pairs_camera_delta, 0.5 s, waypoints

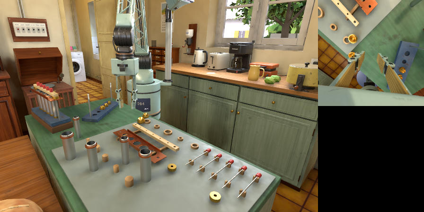R -172 -12 1018, -2 94 35, -98 -8 16, 53. Base. Camera 426, 0 -94 -34

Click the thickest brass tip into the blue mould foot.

position x=+74 y=+30 z=-61 rotation rx=-0.8 ry=-0.6 rz=-1.0 | base forward=+0 left=+0 turn_left=+0.0
